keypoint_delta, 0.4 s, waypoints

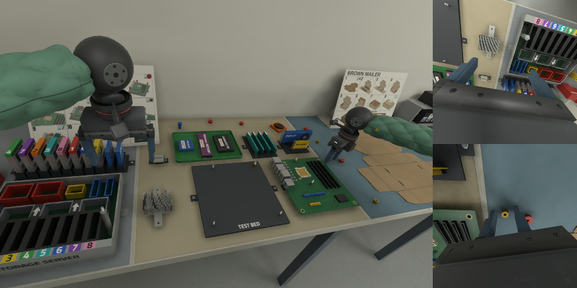R 587 564 665, -1 100 0, 88 1 48, 36. L -163 356 346, 1 100 0, -97 1 -24, 110. Base. Camera 1380, 9 64 77, 99 -14 0

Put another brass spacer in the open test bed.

R500500500521500511479500488 L500500500500500500500500500 B500500500
